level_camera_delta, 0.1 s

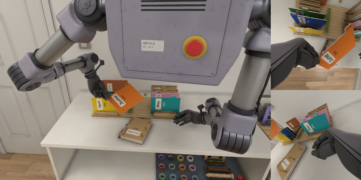R 211 608 804, -88 47 3, 11 15 98, 4, tips 15 37 125, 21 57 125, 5 57 125, -12 57 122, -30 58 110. L -154 480 847, 63 55 -55, 19 -80 -57, 0, tips 16 -42 123, 21 -54 125, 5 -52 125, -12 -42 56, -28 -40 51. Base. Camera 690, -1 46 89, 100 2 0

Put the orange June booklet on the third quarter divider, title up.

R500500500t500500500i500500500m500499500r500500500l500500500 L517525475487491491500t505468482i499518491m500515491r500500500l500500500 B500500500
